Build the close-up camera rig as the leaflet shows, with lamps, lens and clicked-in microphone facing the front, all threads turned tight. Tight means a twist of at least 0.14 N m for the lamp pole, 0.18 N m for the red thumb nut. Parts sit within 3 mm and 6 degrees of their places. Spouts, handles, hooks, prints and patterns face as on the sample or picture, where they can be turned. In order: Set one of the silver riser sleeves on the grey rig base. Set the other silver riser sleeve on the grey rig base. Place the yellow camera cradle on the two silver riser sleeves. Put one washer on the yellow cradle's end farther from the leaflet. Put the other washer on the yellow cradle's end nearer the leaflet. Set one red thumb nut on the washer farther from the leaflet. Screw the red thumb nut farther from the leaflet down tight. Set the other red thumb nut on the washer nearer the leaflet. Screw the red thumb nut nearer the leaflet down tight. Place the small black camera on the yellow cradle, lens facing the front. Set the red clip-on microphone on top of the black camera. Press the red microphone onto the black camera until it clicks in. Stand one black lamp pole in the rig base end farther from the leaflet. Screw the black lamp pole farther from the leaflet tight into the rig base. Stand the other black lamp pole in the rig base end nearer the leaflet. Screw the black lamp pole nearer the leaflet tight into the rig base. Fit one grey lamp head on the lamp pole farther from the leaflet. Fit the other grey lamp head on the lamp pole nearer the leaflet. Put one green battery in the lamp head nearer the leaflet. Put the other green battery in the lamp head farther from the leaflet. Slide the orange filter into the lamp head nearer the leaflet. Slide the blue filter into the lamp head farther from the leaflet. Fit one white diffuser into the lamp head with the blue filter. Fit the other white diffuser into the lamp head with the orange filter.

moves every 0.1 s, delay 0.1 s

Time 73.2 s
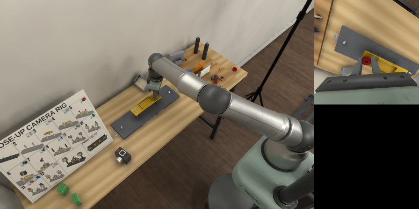C555 R501746437500600500460500408025e548659364

R500500500500501500500
hold
R500500500500500500510
hold
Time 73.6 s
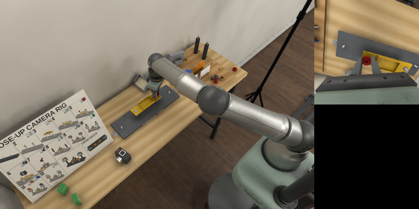C555 R501746437500600500456500410030e548659364

hold
hold
R501500500500496500500
R500500500500477500500
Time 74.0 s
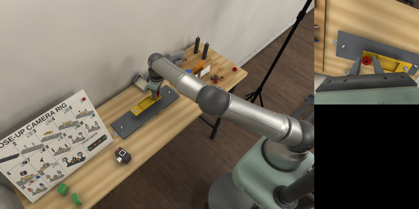C555 R501746437500600500459500409035e548659364

R500500500500457500500e504493505
R500500500500448500500
R500500500500446500500
R500500500500447500500
